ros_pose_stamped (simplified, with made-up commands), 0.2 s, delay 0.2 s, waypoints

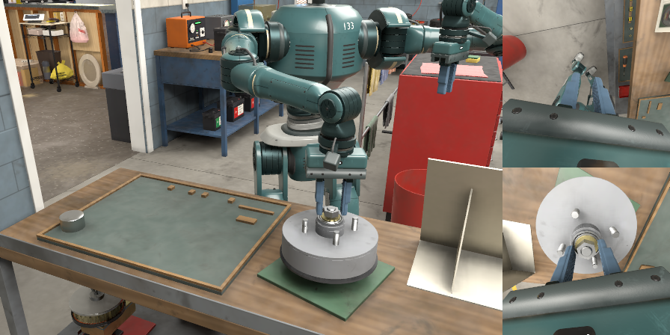R 619 -139 1019, 0 0 -100, -21 -98 0, 37. L 300 271 1169, 0 0 -100, 54 -84 0, 22. Base. Camera 1386 -431 1444, -91 16 -39, 17 99 0
right_pose: {position: {x: 0.6193, y: -0.1386, z: 1.0188}, orientation: {x: 0.995, y: -0.104, z: 0.000, w: 0.002}}
right_gripper: {position: 0.0371}
left_pose: {position: {x: 0.3002, y: 0.2712, z: 1.1693}, orientation: {x: 0.959, y: 0.284, z: -0.001, w: 0.000}}
left_gripper: {position: 0.0224}
base: {forward: 0.0000, left: 0.0000, turn_left: 0.000}

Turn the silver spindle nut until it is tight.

right_pose: {position: {x: 0.6193, y: -0.1386, z: 1.0189}, orientation: {x: 0.994, y: -0.107, z: 0.000, w: 0.002}}
right_gripper: {position: 0.0002}
left_pose: {position: {x: 0.3002, y: 0.2707, z: 1.1688}, orientation: {x: 0.958, y: 0.285, z: 0.003, w: 0.003}}
base: {forward: 0.0001, left: 0.0001, turn_left: 0.000}
